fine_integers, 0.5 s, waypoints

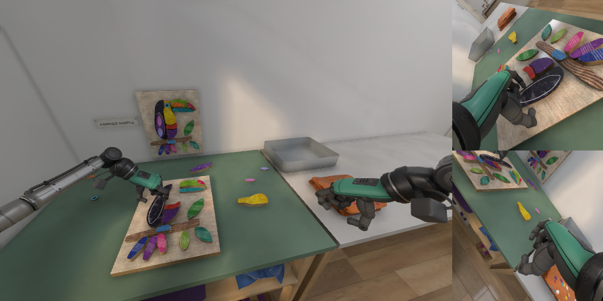R 435 -270 949, 0 0 -100, 77 64 0, 23, tips 17 21 107, 16 73 107, 6 43 74, -10 41 66, -21 39 59. L 571 296 836, -1 0 -100, -15 99 0, 34, tips 15 -13 112, 15 -81 113, 6 -44 67, -10 -41 60, -22 -40 54. Base. Camera 168 3 1287, 87 4 -48, 4 -100 -1
43503,-27025,94893,-13252,-28440,-15,2284,1661,2058,10691,1647,7335,10748,635,4350,7435,-971,4071,6566,-2148,3879,5941,57101,29561,83602,2392,-31236,-47,3450,1495,-1327,11182,1490,-8144,11295,616,-4411,6656,-999,-4080,5983,-2167,-4019,5364,0,0,0

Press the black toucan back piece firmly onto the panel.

43507,-27006,94890,-13255,-28441,-8,2310,1657,2012,10687,1623,7318,10739,637,4343,7380,-974,4071,6523,-2148,3882,5928,56741,31537,82669,2384,-31228,-40,3492,1494,-1254,11117,1491,-8121,11208,616,-4353,7419,-997,-4041,6500,-2075,-3850,5794,-4,-1,0
